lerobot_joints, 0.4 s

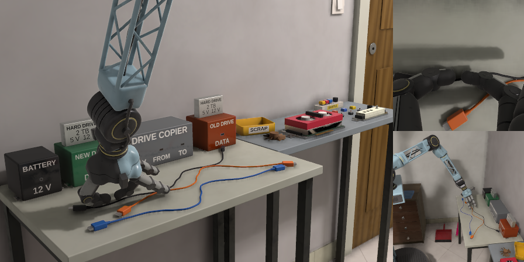R joints -36 71 -23 89 136 -11 6, 846 149 789, 43 -31 -85, -42 -90 12, 8, tips 0 -17 158, 30 123 159, 0 14 160, -30 123 159. Torso joints 647. Camera 56 865 1242, 58 -77 -27, -80 -60 -2
{"j1.pos": -35.7, "j2.pos": 71.1, "j3.pos": -22.8, "j4.pos": 88.6, "j5.pos": 136.2, "j6.pos": -11.1, "j7.pos": 5.9, "grip.pos": 5, "thumb_x.pos": 0.0, "thumb_y.pos": -17.0, "thumb_z.pos": 158.1, "index_x.pos": 30.3, "index_y.pos": 122.8, "index_z.pos": 158.8, "middle_x.pos": 0.0, "middle_y.pos": 14.4, "middle_z.pos": 160.1, "ring_x.pos": -30.3, "ring_y.pos": 122.8, "ring_z.pos": 158.8, "t1.pos": 646.8}

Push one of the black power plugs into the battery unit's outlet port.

{"j1.pos": -37.3, "j2.pos": 70.3, "j3.pos": -23.7, "j4.pos": 90.7, "j5.pos": 136.1, "j6.pos": -10.6, "j7.pos": 7.1, "grip.pos": 6, "thumb_x.pos": 0.0, "thumb_y.pos": -17.4, "thumb_z.pos": 158.5, "index_x.pos": 30.3, "index_y.pos": 125.3, "index_z.pos": 156.3, "middle_x.pos": 0.0, "middle_y.pos": 14.9, "middle_z.pos": 159.6, "ring_x.pos": -30.3, "ring_y.pos": 125.3, "ring_z.pos": 156.3, "t1.pos": 646.8}
